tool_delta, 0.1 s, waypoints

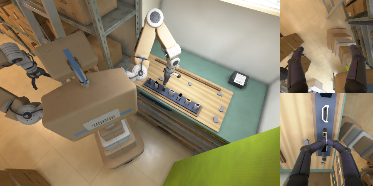R 200 825 604, -2 100 -3, -57 -4 -82, 0, tips 0 -6 145, 0 7 146. L -627 724 521, 0 100 0, 89 0 45, 126, tips 0 75 146, 0 -74 147. Base. Camera 979, 0 85 53, 100 0 0

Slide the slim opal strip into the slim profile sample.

R499499520500500501501t500514493i500479489 L500500500500500500500 B501500500
